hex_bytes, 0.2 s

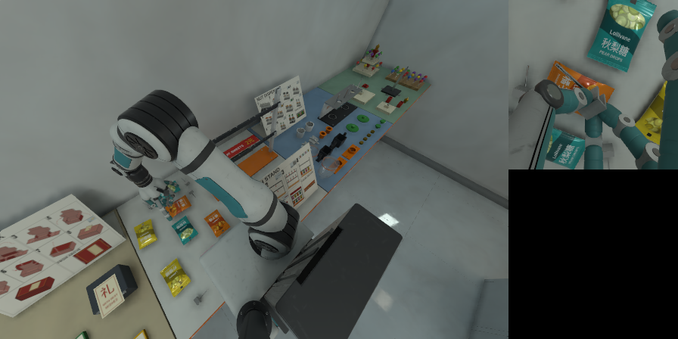R -394 718 320, 20 97 -14, -97 17 -19, 11, tips 0 -15 145, 89 -29 145, 7 10 146, -7 11 146, -89 -29 145. Base. Camera 863, 0 82 57, 100 0 0

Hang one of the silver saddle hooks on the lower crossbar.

7FE80C803800800800FFF8008008008008008008008008008008008008008008007377877FF
